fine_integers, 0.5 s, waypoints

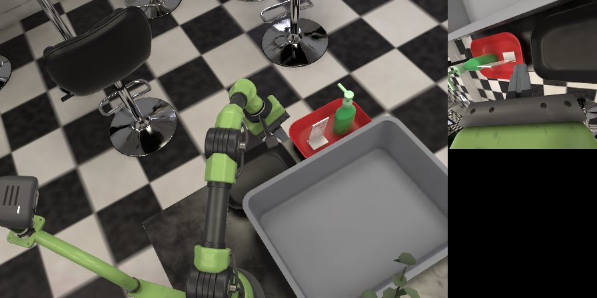R 424 -35 888, 1 -49 -87, -66 65 -37, 0. Camera -103 -172 1780, 44 26 -86, 28 -95 -15
42374,-3497,88766,10198,-26995,7032,0

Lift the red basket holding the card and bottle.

43387,-4371,85949,10206,-27134,6983,2278
